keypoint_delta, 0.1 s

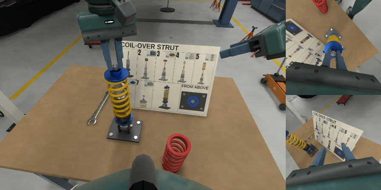R 248 190 369, -49 63 60, 77 0 64, 50. L -73 196 311, 0 100 -1, -94 0 -35, 16. Base. Head 0 45. Camera 521, 0 71 71, 100 0 0

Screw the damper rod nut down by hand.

R499500501501500499501500499 L499501502512500515485500486 B500500500
